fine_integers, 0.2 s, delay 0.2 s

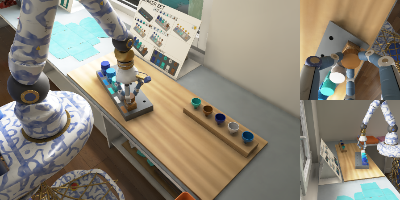R 383 -37 110, 1 0 -100, -98 20 -1, 33, tips 0 -24 146, 23 14 146, -19 13 145. Base. Camera -40 -661 798, 47 55 -69, 75 -66 -2
38311,-3722,11015,-19877,24283,-76,3323,0,-2363,14569,2320,1391,14571,-1933,1276,14508,0,0,0

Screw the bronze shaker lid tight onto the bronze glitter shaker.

38386,-3778,10574,-15353,27370,-121,1828,0,448,12994,-1099,-973,12072,1165,-622,12307,5,-1,0
